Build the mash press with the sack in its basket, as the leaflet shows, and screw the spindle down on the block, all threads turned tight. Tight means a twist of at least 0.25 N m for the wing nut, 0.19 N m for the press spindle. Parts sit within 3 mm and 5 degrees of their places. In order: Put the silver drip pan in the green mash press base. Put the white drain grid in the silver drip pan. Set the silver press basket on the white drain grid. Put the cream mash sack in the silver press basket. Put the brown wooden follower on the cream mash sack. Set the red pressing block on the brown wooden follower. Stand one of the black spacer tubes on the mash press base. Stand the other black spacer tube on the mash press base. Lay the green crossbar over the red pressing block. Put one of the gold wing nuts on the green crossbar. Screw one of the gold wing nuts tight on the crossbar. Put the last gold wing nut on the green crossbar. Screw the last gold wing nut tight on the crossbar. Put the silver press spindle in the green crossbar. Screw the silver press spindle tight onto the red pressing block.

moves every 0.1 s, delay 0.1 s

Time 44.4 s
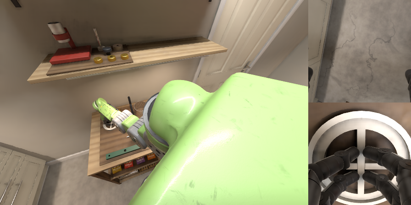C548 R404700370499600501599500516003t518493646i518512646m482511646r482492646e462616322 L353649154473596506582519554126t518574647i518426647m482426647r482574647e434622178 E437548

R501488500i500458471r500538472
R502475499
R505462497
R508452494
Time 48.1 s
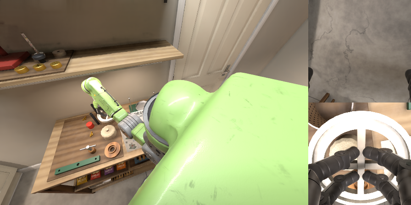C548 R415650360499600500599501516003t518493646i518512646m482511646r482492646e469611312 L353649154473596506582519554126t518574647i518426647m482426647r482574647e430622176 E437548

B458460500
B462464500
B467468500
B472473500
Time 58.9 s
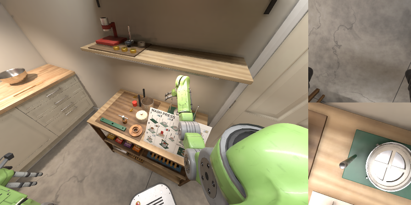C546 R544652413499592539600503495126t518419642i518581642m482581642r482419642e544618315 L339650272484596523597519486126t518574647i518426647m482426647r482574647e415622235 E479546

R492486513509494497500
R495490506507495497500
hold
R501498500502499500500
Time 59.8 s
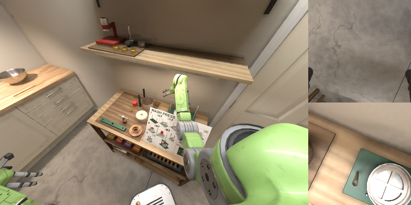C546 R540647419500587550600499503126t518419642i518581642m482581642r482419642e542618315 L339650272484596523597519486126t518574647i518426647m482426647r482574647e415622235 E479546

B501498518
B502496536
B504494550
B504493558
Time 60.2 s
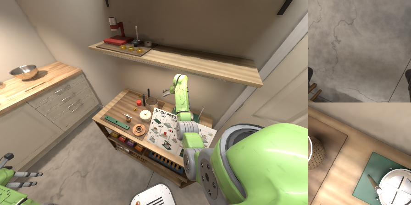C546 R540647419499587550600499503126t518419642i518581642m482581642r482419642e543618314 L339650272484596523597519486126t518574647i518426647m482426647r482574647e415622237 E479546

B504493560
B504493556
B503495545
B502497528
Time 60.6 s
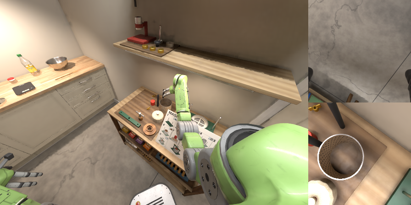C546 R540647419500587550600499503126t518419642i518581642m482581642r482419642e543618314 L339650272484596523597519486126t518574647i518426647m482426647r482574647e416622236 E479546

R501499498
hold
hold
hold
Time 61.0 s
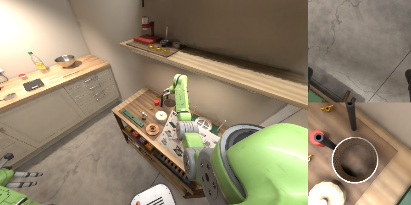C546 R540647419500587550600499503126t518419642i518581642m482581642r482419642e542618315 L339650272484596523597519486126t518574647i518426647m482426647r482574647e415622235 E479546

hold
R497506498497499500500
R493515497494498500500
R492524493494497500500
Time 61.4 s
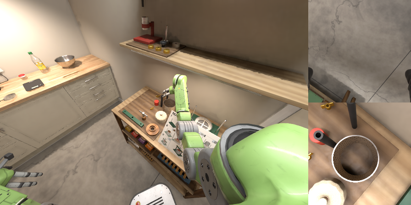C546 R539649419499588547600499504126t518419642i518581642m482581642r482419642e541618316 L339650272484596523597519486126t518574647i518426647m482426647r482574647e415622235 E479546

R492529491495496501500
R493530499495497501500
R496527510495498500500
R498527514495498500500
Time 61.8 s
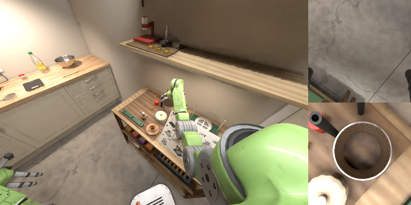C546 R536662418497592539600500509126t518419642i518581642m482581642r482419642e541619317 L339650272484596523597519486126t518574647i518426647m482426647r482574647e415622235 E479546

R499527513496498500500
R500516507498499500500
hold
hold
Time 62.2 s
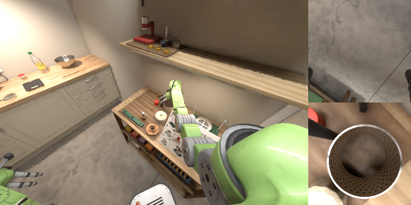C547 R535671422496594534599500511126t518419642i518581642m482581642r482419642e540614323 L339650272484596523597519486126t518574647i518426647m482426647r482574647e415622234 E479546

hold
hold
hold
R500500501
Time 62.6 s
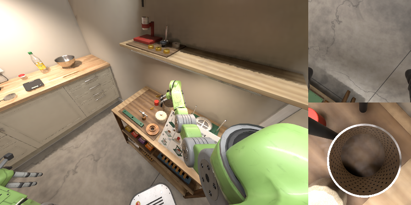C546 R535671422496594534599500511126t518419642i518581642m482581642r482419642e540614324 L339650272484596523597519486126t518574647i518426647m482426647r482574647e415622235 E479546

R500501501
R500500500
hold
hold
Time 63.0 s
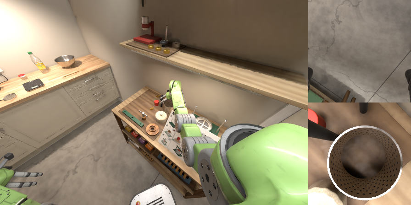C546 R535671423496594534599500511126t518419642i518581642m482581642r482419642e540614324 L339650272484596523597519486126t518574647i518426647m482426647r482574647e415622235 E479546

hold
R505508498500501500500
R509516498
R507519498
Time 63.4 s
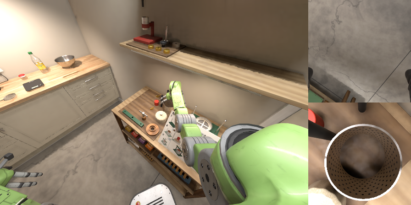C546 R536674422497594534600500510126t518419642i518581642m482581642r482419642e540614324 L339650272484596523597519486126t518574647i518426647m482426647r482574647e416622235 E479546

R503518499
R501514499
R500509498
R500505498
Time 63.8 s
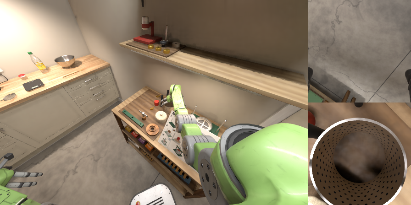C546 R538681422497594534600500510126t518419642i518581642m482581642r482419642e541615324 L339650272484596523597519486126t518574647i518426647m482426647r482574647e415622235 E479546

hold
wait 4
R500499498
hold
hold
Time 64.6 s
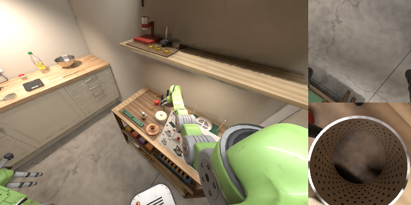C546 R537682422497594534600500510126t518419642i518581642m482581642r482419642e541616324 L339650272484596523597519486126t518574647i518426647m482426647r482574647e415622235 E479546

hold
Rt500507504i500496503m500496503r500505503
Rt500512504i500490504m500490504r500510504
Rt500512504i500489504m500488504r500511504
Ri500489502m500489502r500510502
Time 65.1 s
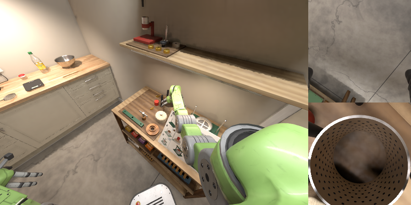C546 R537682422497594534600500510126t518427646i518575645m482576645r482425645e541616324 L339650272484596523597519486126t518574647i518426647m482426647r482574647e415622235 E479546

Rt500502501i500493501m500493501r500507501
Rt500501500i500494500m500494500r500506500
Rt500503500i500495500m500494500r500505500
Rt500505500i500499500m500499500r500501500
Rt500506502i500487503m500487503r500514503
Rt500519504i500467503m500466503r500535503
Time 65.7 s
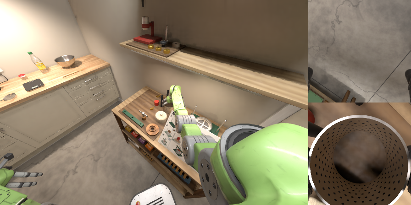C546 R537682422497594534600500510115t518434647i518565646m482565646r482434646e541616323 L339650272484596523597519486126t518574647i518426647m482426647r482574647e415622235 E479546

Rt500532504i500447498m500447498r500553498
Rt500535503i500446496m500446496r500555497
Rr500555496
hold
R501494499
R501485499
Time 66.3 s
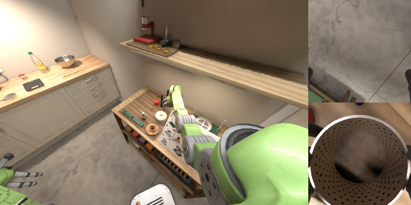C546 R537682422497594534599500510111t519435648i518562647m482562647r482436647e541616324 L339650272484596523597519486126t518574647i518426647m482426647r482574647e415622235 E479546

R502474496
R505466491
R510464481499501499500
R515464470
